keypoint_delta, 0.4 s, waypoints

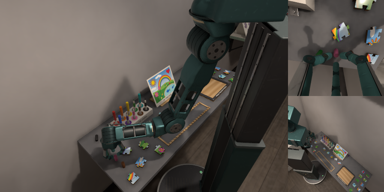R -205 809 525, 0 100 0, 43 0 -90, 25, tips 0 -21 152, 18 10 152, -17 10 152. Base. Camera 873, -4 64 77, 100 7 0

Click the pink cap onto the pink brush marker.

R501531500497500504501500495t500501500i500500500m500500500 B500500500
